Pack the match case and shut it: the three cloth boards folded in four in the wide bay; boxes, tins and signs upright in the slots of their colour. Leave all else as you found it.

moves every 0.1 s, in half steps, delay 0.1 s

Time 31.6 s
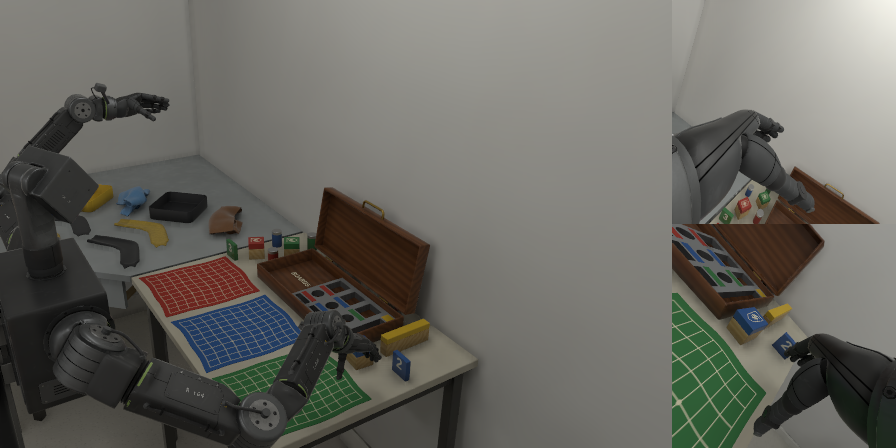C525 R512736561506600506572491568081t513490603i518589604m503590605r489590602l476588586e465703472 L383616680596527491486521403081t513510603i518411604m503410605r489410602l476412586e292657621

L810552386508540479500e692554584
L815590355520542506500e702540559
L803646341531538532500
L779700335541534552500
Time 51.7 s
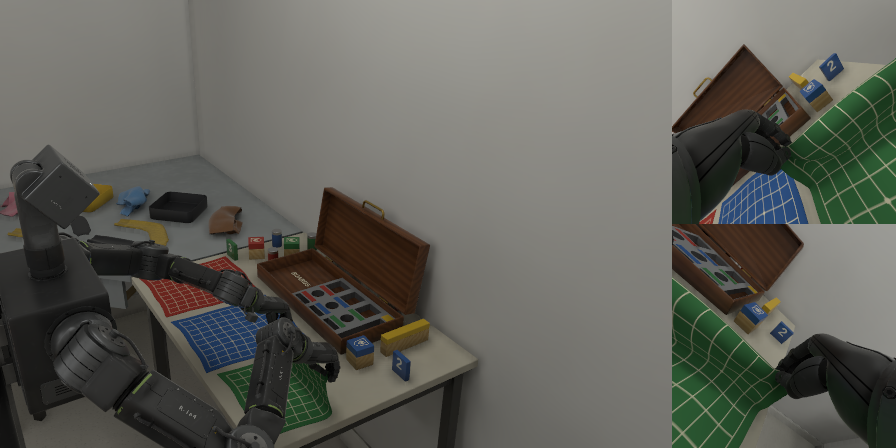C525 R494735551515598509583483554000t515543600i519551606m505547605r490541602l477543592e459710460 L466735595515598509417517446000t513455599i520450605m503455604r490458602l477457592e377700620

hold
hold
hold
hold
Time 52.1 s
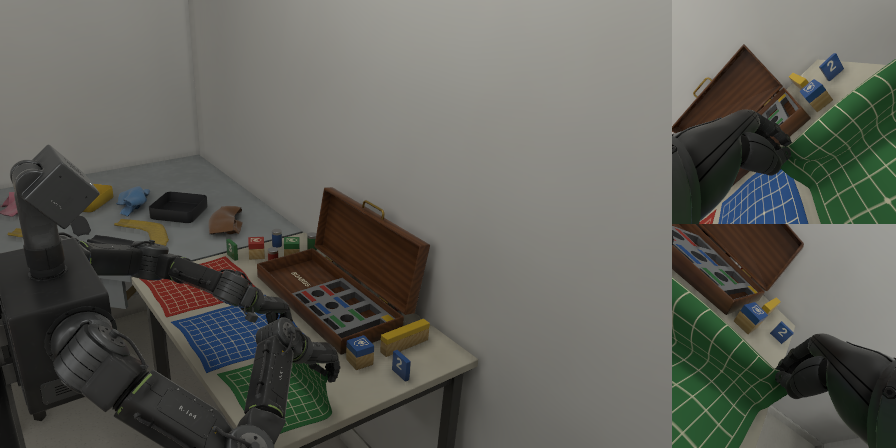C525 R494735551515598509583483554000t515543600i519551606m505547605r490541602l477543592e459710460 L466735594515598509417517446000t513455599i520450605m503455604r490458602l477457592e377700620

hold
hold
hold
hold
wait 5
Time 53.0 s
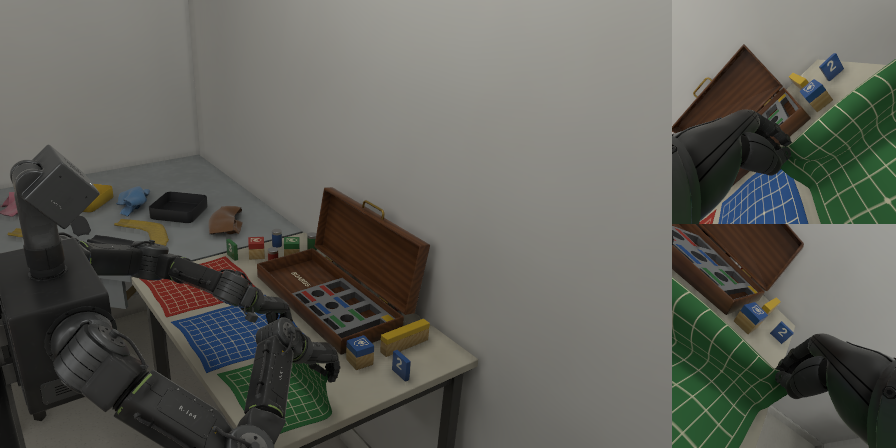C525 R494735551515598509583483554000t515543600i519551606m505547605r490541602l477543592e459710460 L466735595515598509417517446000t513455599i520450605m503455604r490458602l477457592e377700620

hold
hold
hold
hold
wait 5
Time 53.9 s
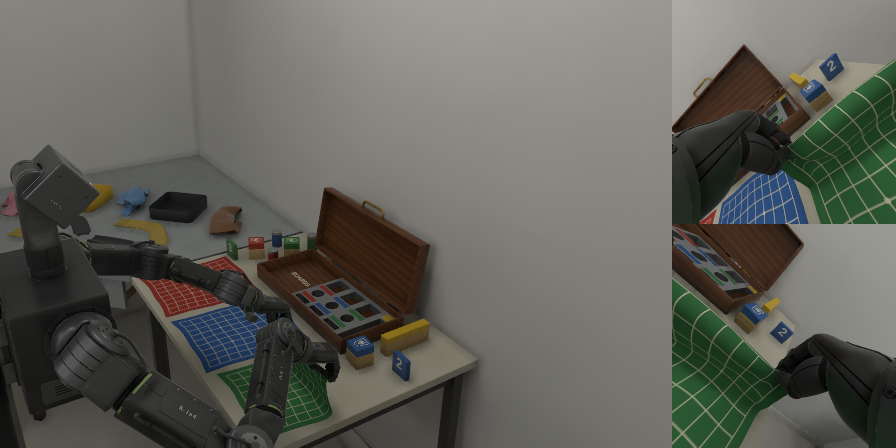C525 R494735551515598509583483554000t515543600i519551606m505547605r490541602l477543592e459710460 L466735595515598509417517446000t513455599i520450605m503455604r490458602l477457592e377700620

hold
hold
hold
hold
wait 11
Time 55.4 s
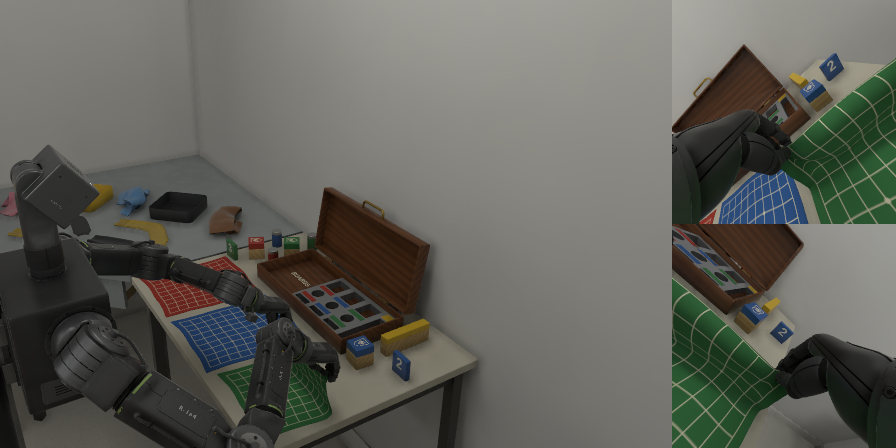C525 R494735551515598509583483554000t515543600i519551606m505547605r490541602l477543592e459710460 L466735594515598509417517446000t513455599i520450605m503455604r490458602l477457592e377700620

hold
hold
hold
hold
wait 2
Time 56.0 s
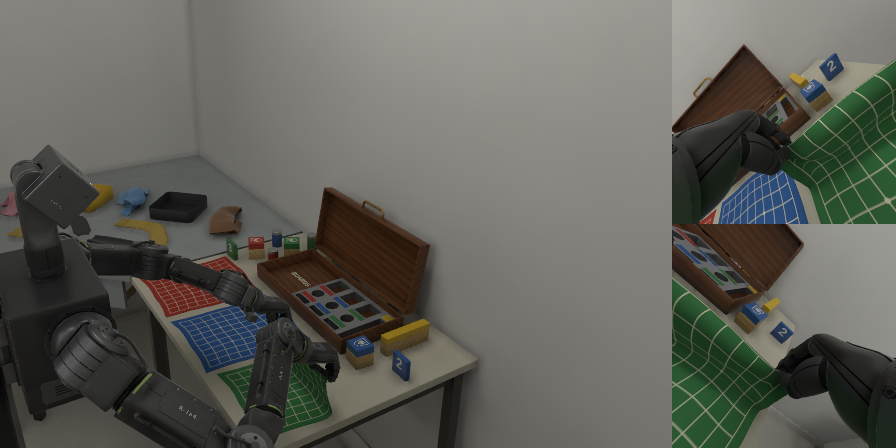C525 R494735551515598509583483554000t515543600i519551606m505547605r490541602l477543592e459710460 L466735595515598509417517446000t513455599i520450605m503455604r490458602l477457592e377700620

hold
hold
hold
hold
hold
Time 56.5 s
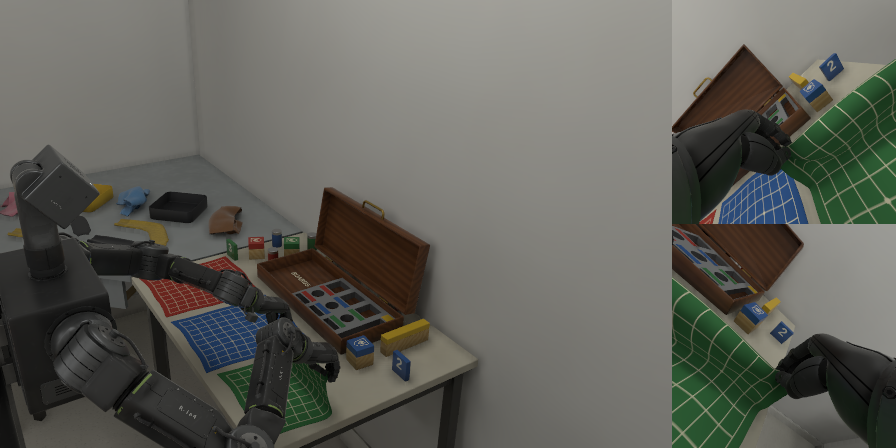C525 R494735551515598509583483554000t515543600i519551606m505547605r490541602l477543592e459710460 L466735595515598509417517446000t513455599i520450605m503455604r490458602l477457592e377700620

hold
hold
hold
hold
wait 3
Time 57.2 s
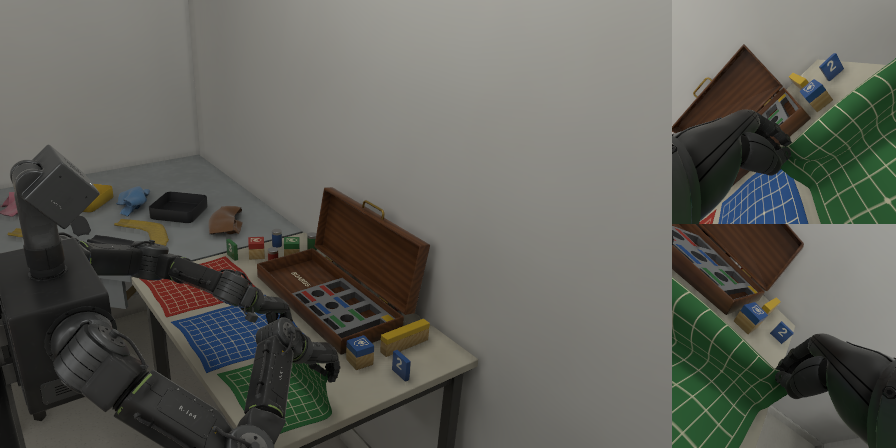C525 R494735551515598509583483554000t515543600i519551606m505547605r490541602l477543592e459710460 L466735594515598509417517446000t513455599i520450605m503455604r490458602l477457592e377700620

hold
hold
hold
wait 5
R484502492505500492500 L484502495505504492500
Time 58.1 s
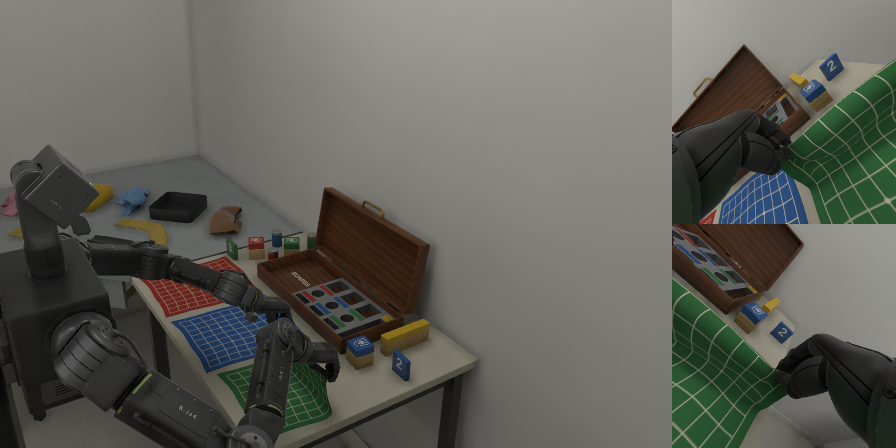C525 R494735551515598509583483554000t515543600i519551606m505547605r490541602l477543592e459710460 L466735595515598509417517446000t513455599i520450605m503455604r490458602l477457592e377700620

R471504486511502483500 L472504489511508483500
R458506480515504476500e479518463 L460506484514512475500
R452506478516504475500 L457506482515516474500
R452508478516504475500 L457508482515516474500
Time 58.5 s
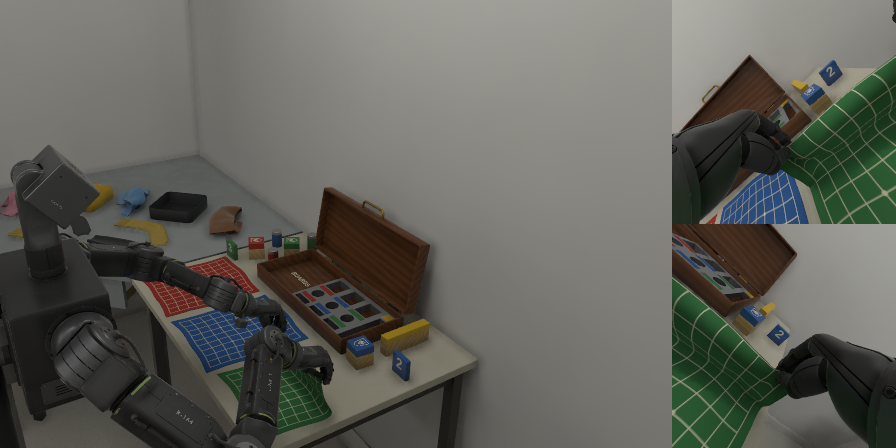C525 R490736549524596515581472551000t515543600i519551606m505547605r490541602l477543592e457712456 L462736593524596514417528451000t513455599i520450605m503455604r490458602l477457592e373702622

R454508480516504475500 L456510483514516475500i496525488
R456514479514502478500 L457514482511514479500
R456518479511500483500 L459518483508512481500
R458522480508500484500 L461520482506512483500m501511495r500501500e458512506
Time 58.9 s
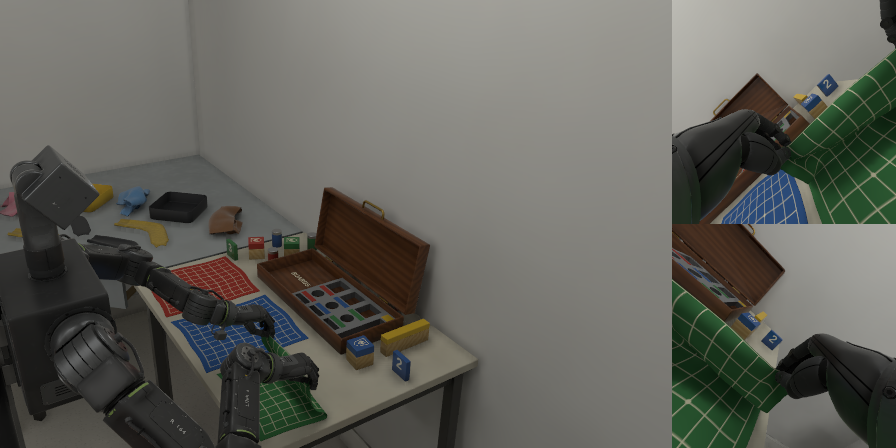C525 R483737546536590522577457547000t515543600i519551606m505547605r490541602l477543592e452715450 L456737590538590518418543461000t513455599i520449606m503455604r490458602l477457592e364705624

R460522481507500485500 L461522482505512484500
R460524481507500485500 L461524482506512487500
R461524479508500488500 L460524484506512487500t506474480i497526487
R461524479508500488500 L460524484506512487500
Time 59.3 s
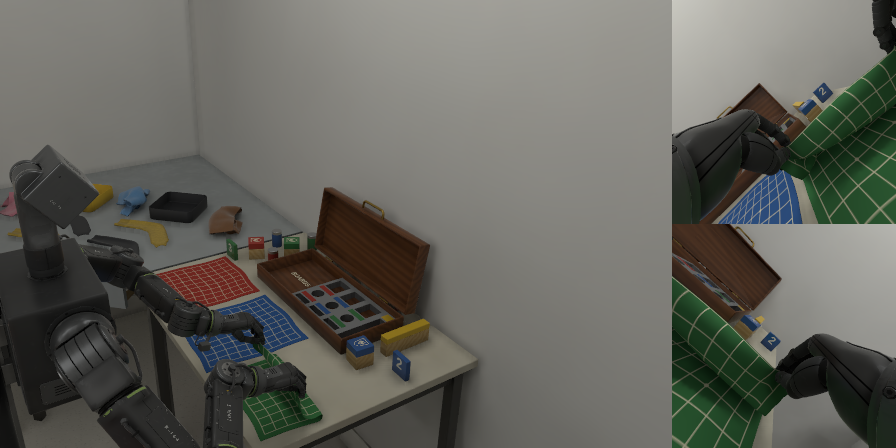C525 R477741542544585527573448545000t515543600i519551606m505547605r490541602l477543592e446719444 L449741587548586518420552469000t512455599i519449606m501456604r490459602l477457592e355708625

R461524479508500488500 L463524483504512486500
R461524482 L465526484504508491500
R465526484503500495500e483510486 L468528487502504494500
R469526485e485508490 L472526489
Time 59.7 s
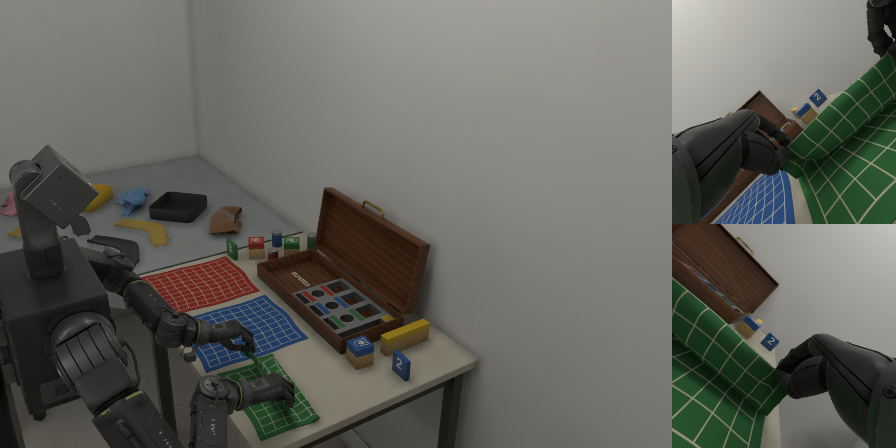C525 R471745539549582530570443543000t515543600i519551606m505547605r490541602l477543592e442721441 L444745585554582518422557474000t512455599i519449606m501456604r490459602l477457592e349711624

R471528486e487508491 L473528487
R473528487e484508492 L473528487
R470528488 L472528489
R470528488e472514492 L472528489
